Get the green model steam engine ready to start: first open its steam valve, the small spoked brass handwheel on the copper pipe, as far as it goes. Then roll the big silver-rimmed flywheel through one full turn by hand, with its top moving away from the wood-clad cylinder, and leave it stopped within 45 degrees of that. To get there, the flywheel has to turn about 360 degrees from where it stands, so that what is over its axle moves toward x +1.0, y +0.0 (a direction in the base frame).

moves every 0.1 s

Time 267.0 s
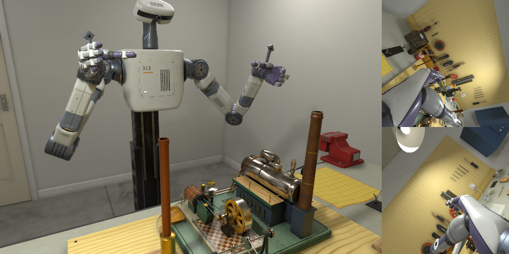C515 R457494401591486460459490409096t515488623i521606624m504606625r487607622l472604602e383574461 L573506480440489421424476560096t515512623i521394624m504394625r487393622l472396602e562571582

hold
Rm500498500
Ri498500500m500481499r500489501l500498501
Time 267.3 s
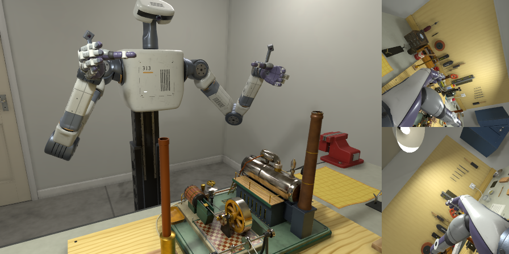C515 R457494401591486460459490409096t515488623i521606624m504605625r487607622l472604602e383574461 L573506480440489421424476560096t515512623i521394624m504394625r487393622l472396602e562571582

Ri496500500m500456485r500458494l502476507
Ri495500500m502444462r502436467l506446496
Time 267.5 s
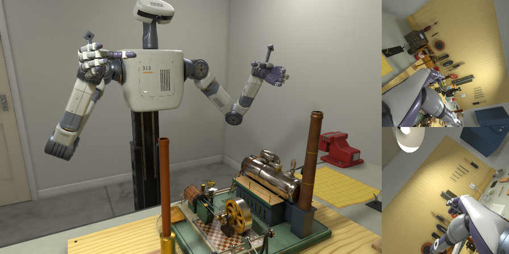C515 R457494401591486460459490409087t515488623i518605624m504574618r487579621l473591608e383574461 L573506480440489421424476560096t515512623i521394624m504394625r487393622l472396602e562571582

Rm502457456r503447447l507438468
Ri498500500m502481467r502476454l504461454
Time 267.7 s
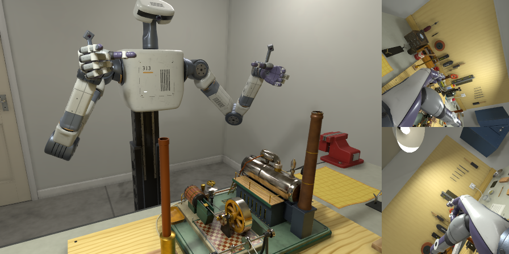C515 R457494401591486460459490409072t515488623i516604624m506545586r490540582l478542588e383574461 L573506480440489421424476560096t515512623i521394624m504394625r487393622l472396602e562571582

Rr501496475l502487464
Rm500499493l500500483
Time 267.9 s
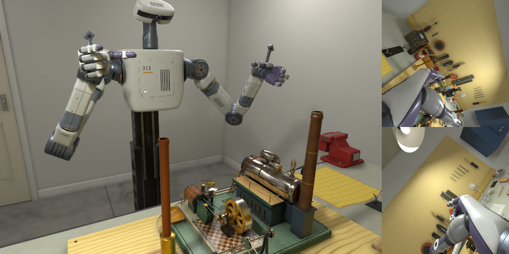C515 R457494401591486460459490409072t515488623i516605624m506544578r490540569l478539564e383574461 L573506480440489421424476560096t515512623i521394624m504394625r487393622l472396602e562571582

Rt500501500i499499500m500500496r500500496l501500495
R505506502502499503500t500511501i499489501l500500496
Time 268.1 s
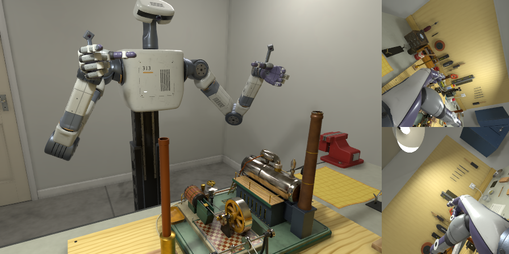C515 R457494401591487460459490409070t515489623i515604624m506544575r490540567l479539561e383574461 L573506480440489421424476560096t515512623i521394624m504394625r487393622l472396602e562571582

R512514506505499508500t500512501
R520525510509498514500t500515501i500485501l500500499
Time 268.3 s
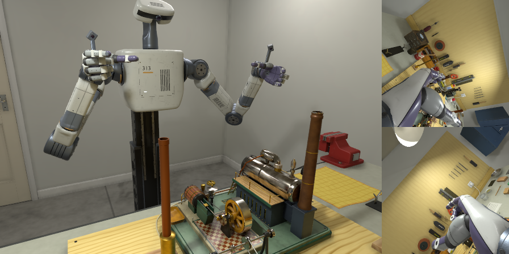C515 R460498403592494461461491409056t515498624i515595625m506544575r490540566l478539560e383573460 L573506480440489421424476560096t515512623i521394624m504394625r487393622l472396602e562571582

R528534513512497519500t500513500i500487500
R533540515514496522500t500513500i500487500e506487482
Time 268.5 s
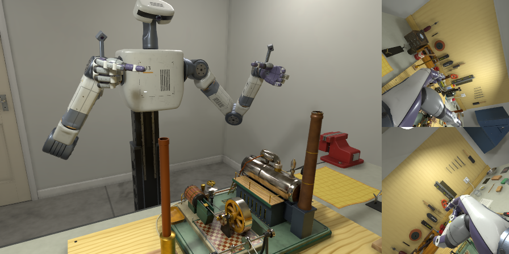C515 R466506405592510463464494407044t515506624i515586625m506544575r490540566l478539560e383572458 L573506480440489421424476560096t515512623i521394624m504394625r487393622l472396602e562571582

R535542516514496523500t500503500i500498500e514486480
R535542516514496523500t500513499i501489499m500500498r500500499l501500499e522487479
